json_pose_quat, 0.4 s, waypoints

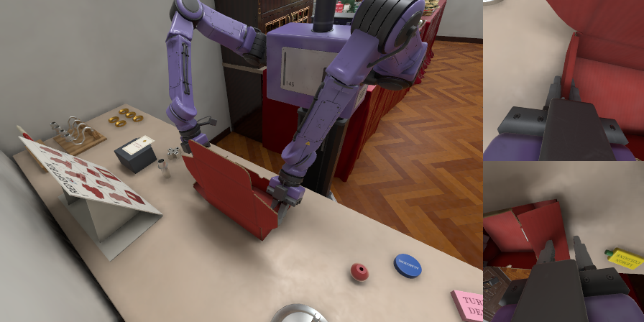R 488 -192 860, 1 24 -97, -4 -97 -24, 39. L 506 118 808, 55 -1 -84, -2 -100 -1, 14. Base. Camera 835 312 1393, -55 -51 -67, -62 78 -9
{"right": {"position": [0.488, -0.192, 0.860], "rotation": [0.121, -0.992, 0.022, -0.002], "gripper": 0.039}, "left": {"position": [0.506, 0.118, 0.808], "rotation": [0.000, 0.958, -0.010, 0.286], "gripper": 0.014}, "base": [0.000, 0.000, 0.000]}

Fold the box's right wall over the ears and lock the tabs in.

{"right": {"position": [0.492, -0.156, 0.869], "rotation": [0.220, -0.975, 0.021, -0.004], "gripper": 0.058}, "left": {"position": [0.510, 0.118, 0.801], "rotation": [0.001, 0.955, -0.010, 0.297], "gripper": 0.013}}
